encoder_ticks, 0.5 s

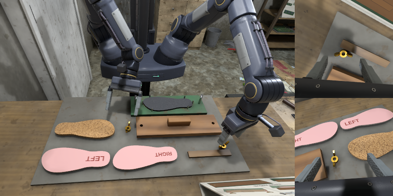R joints -21 41 7 131 65 -56 145, 454 -115 88, 70 -21 -68, -29 -96 -1, 102. L joints -6 51 -18 68 -6 60 17, 596 263 80, 0 0 -100, 34 -94 0, 70. Torso joints 497. Base. Camera 900 -87 578, -72 11 -69, 10 99 6
1810,2513,2133,3538,2782,1416,3700,102,1984,2627,1839,2819,1974,2736,2245,70,497,0,0,2048

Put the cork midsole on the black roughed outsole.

1860,2518,2109,3324,3208,1329,3621,102,1984,2627,1839,2820,1974,2736,2244,70,497,0,0,2048
